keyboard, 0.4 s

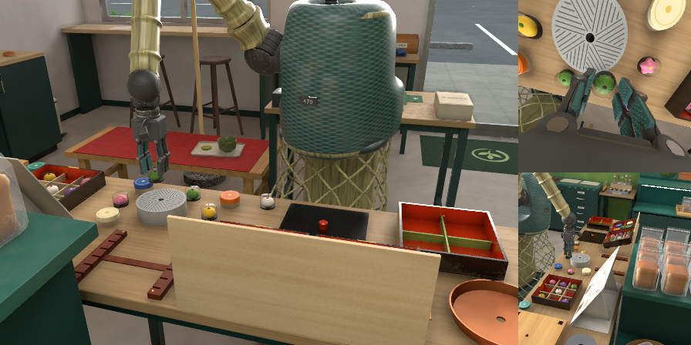R -302 508 1155, 1 100 0, -96 1 28, 41. Base. Camera 1460, -1 42 91, 100 1 0

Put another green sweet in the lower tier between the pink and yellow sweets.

> a106 r1 w37 x5
